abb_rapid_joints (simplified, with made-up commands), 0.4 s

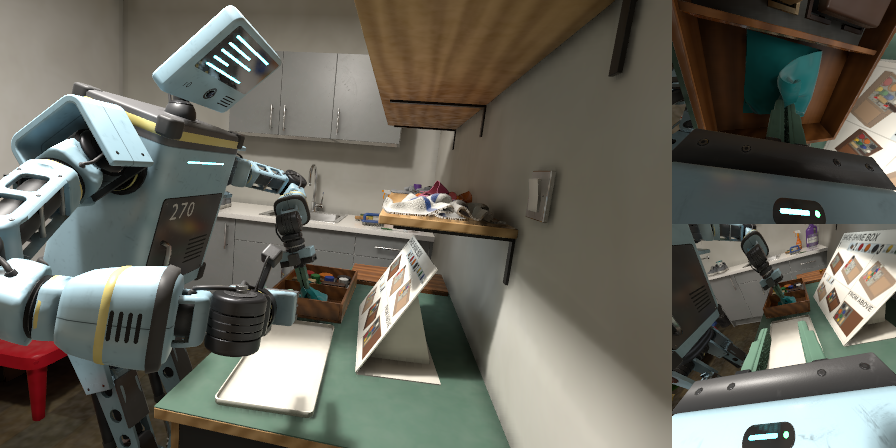R joints 50 64 -48 98 -30 68 -94, 407 -229 1020, -9 98 -17, 100 9 1, 39. L joints 90 66 -110 138 -140 70 171, 337 269 874, 32 0 -95, 95 -5 32, 3. Torso joints 485. Base. Camera 613 -847 1259, -17 97 -15, 98 18 9
T_ROB_R: MoveAbsJ [49.6,64.4,-47.5,98.0,-30.1,67.9,-93.9], v10, fine, tool0;
T_ROB_R: g_MoveTo 38.9;
T_ROB_L: MoveAbsJ [90.5,66.4,-110.2,138.2,-139.7,70.0,170.9], v10, fine, tool0;
T_ROB_L: g_MoveTo 2.7;
Set_torso [484.9];
Set_base [0.0,0.0,0.0];

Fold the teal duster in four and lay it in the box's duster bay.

T_ROB_R: MoveAbsJ [49.6,64.4,-47.6,97.8,-30.2,68.0,-94.0], v10, fine, tool0;
T_ROB_L: MoveAbsJ [85.6,66.3,-111.1,137.9,-145.4,69.1,171.1], v80, fine, tool0;
T_ROB_L: g_MoveTo 0.0;
Set_base [0.1,-0.2,0.0];
